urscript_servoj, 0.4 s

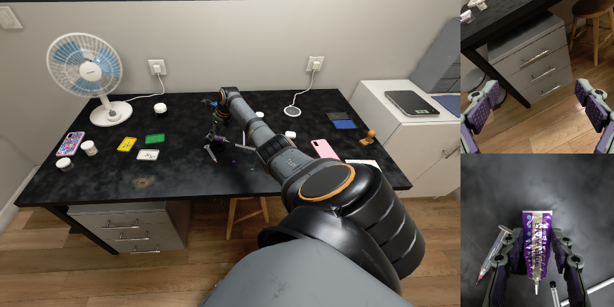R joints 38 36 49 39 -76 -33, 609 -512 799, 32 7 -94, 16 -99 -2, 39. L joints -9 39 82 111 -59 65, 477 276 767, 50 -77 -41, -86 -39 -32, 98. Torso joints 682. Camera 106 -59 1415, 45 -50 -74, -74 -67 0
servoj([0.6564, 0.6257, 0.8491, 0.6834, -1.3304, -0.5796]) # right
rq_move(162) # right
servoj([-0.1640, 0.6778, 1.4290, 1.9350, -1.0254, 1.1388]) # left
rq_move(18) # left
set_torso([0.682])

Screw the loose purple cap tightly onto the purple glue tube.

servoj([0.5993, 0.5199, 1.0088, 0.7752, -1.4287, -0.1281]) # right
rq_move(173) # right
servoj([0.0241, 0.4936, 1.3809, 1.8580, -1.2420, 1.2755]) # left
rq_move(114) # left
